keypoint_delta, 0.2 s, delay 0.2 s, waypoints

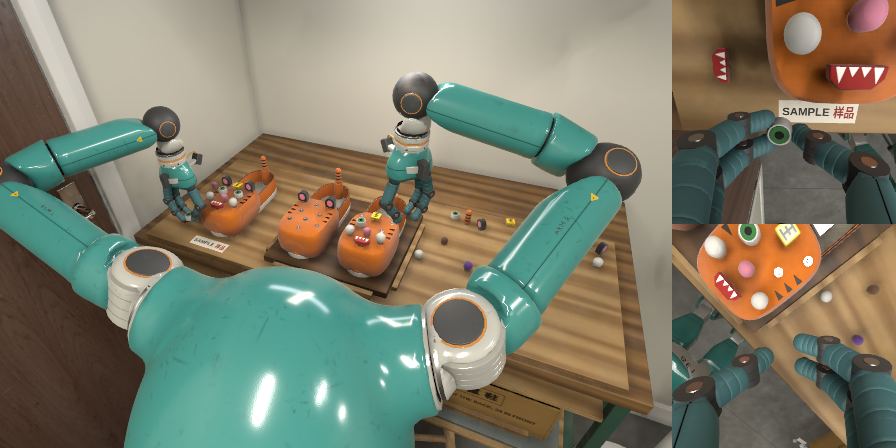R 119 487 640, 0 100 0, 86 0 51, 16, tips 0 -17 145, 12 16 146, -12 16 147. L -369 594 794, 0 100 0, 90 0 -44, 11, tips 0 13 144, 12 -16 146, -12 -14 146. Base. Camera 678, -2 62 78, 100 3 0

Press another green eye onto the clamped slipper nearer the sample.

R500500500495500498503500502t500500500i500500500m500500500 L538470495489499503510499496t500481490i500516493m500516493 B500500500
